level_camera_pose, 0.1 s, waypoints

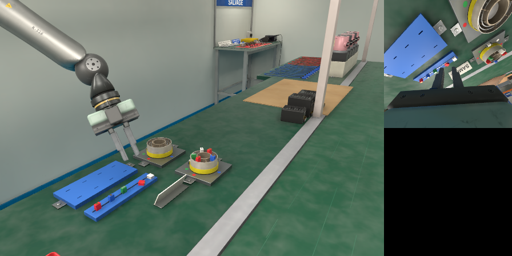R -154 312 613, 40 85 -34, 87 -24 42, 18. Base. Camera 386, -1 37 93, 100 1 0
R461578403540585466587476542018 B500500500

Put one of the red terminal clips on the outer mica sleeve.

R456578386521594474598479502018
